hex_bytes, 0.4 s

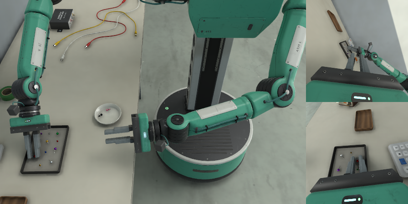R -380 810 503, 11 66 -74, -99 0 -15, 12. L -134 734 517, -99 0 -14, -8 -81 58, 18. Camera 830, 0 75 67, 100 0 0

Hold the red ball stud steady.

83A7F48198216227DAE2C800800800800800800D73
